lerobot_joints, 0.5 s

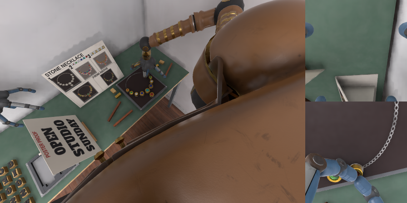R joints 64 86 -120 111 75 -63 106, 572 -364 41, 0 0 -100, 58 -82 0, 1, tips 0 -12 161, 140 0 163, 0 9 160, -145 0 159. L joints 60 72 -84 84 82 -88 -111, 737 417 168, 2 -20 -98, 68 72 -13, 190, tips 0 105 179, 105 0 179, 0 -105 179, -105 0 179. Torso joints 451. Base. Camera 84 -36 812, 31 -25 -92, -61 -79 0
{"right_j1.pos": 63.8, "right_j2.pos": 86.4, "right_j3.pos": -120.1, "right_j4.pos": 110.7, "right_j5.pos": 74.6, "right_j6.pos": -63.5, "right_j7.pos": 106.2, "right_grip.pos": 1, "right_thumb_x.pos": 0.0, "right_thumb_y.pos": -11.5, "right_thumb_z.pos": 160.8, "right_index_x.pos": 140.5, "right_index_y.pos": 0.1, "right_index_z.pos": 162.5, "right_middle_x.pos": 0.2, "right_middle_y.pos": 9.1, "right_middle_z.pos": 160.1, "right_ring_x.pos": -144.6, "right_ring_y.pos": 0.2, "right_ring_z.pos": 158.6, "left_j1.pos": 60.3, "left_j2.pos": 72.0, "left_j3.pos": -84.1, "left_j4.pos": 83.5, "left_j5.pos": 81.8, "left_j6.pos": -87.8, "left_j7.pos": -111.1, "left_grip.pos": 97, "left_thumb_x.pos": 0.0, "left_thumb_y.pos": 105.0, "left_thumb_z.pos": 179.0, "left_index_x.pos": 104.9, "left_index_y.pos": 0.0, "left_index_z.pos": 178.8, "left_middle_x.pos": 0.0, "left_middle_y.pos": -104.9, "left_middle_z.pos": 178.8, "left_ring_x.pos": -104.9, "left_ring_y.pos": 0.0, "left_ring_z.pos": 178.8, "t1.pos": 451.2, "forward.pos": 0.0, "left.pos": 0.0, "turn_left.pos": 0.0}

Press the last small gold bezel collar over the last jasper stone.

{"right_j1.pos": 63.4, "right_j2.pos": 84.8, "right_j3.pos": -120.9, "right_j4.pos": 109.3, "right_j5.pos": 73.3, "right_j6.pos": -63.0, "right_j7.pos": 106.0, "right_grip.pos": 2, "right_thumb_x.pos": 0.0, "right_thumb_y.pos": -11.6, "right_thumb_z.pos": 163.1, "right_index_x.pos": 146.0, "right_index_y.pos": 0.1, "right_index_z.pos": 157.0, "right_middle_x.pos": 0.2, "right_middle_y.pos": 12.2, "right_middle_z.pos": 163.0, "right_ring_x.pos": -143.2, "right_ring_y.pos": -0.1, "right_ring_z.pos": 160.8, "left_j1.pos": 60.1, "left_j2.pos": 72.0, "left_j3.pos": -84.1, "left_j4.pos": 83.3, "left_j5.pos": 81.8, "left_j6.pos": -87.8, "left_j7.pos": -111.2, "left_grip.pos": 97, "left_thumb_x.pos": 0.0, "left_thumb_y.pos": 105.1, "left_thumb_z.pos": 179.0, "left_index_x.pos": 104.8, "left_index_y.pos": 0.0, "left_index_z.pos": 179.3, "left_middle_x.pos": 0.0, "left_middle_y.pos": -104.8, "left_middle_z.pos": 179.3, "left_ring_x.pos": -104.8, "left_ring_y.pos": 0.0, "left_ring_z.pos": 179.3, "t1.pos": 451.1, "forward.pos": 0.0, "left.pos": 0.1, "turn_left.pos": 0.0}
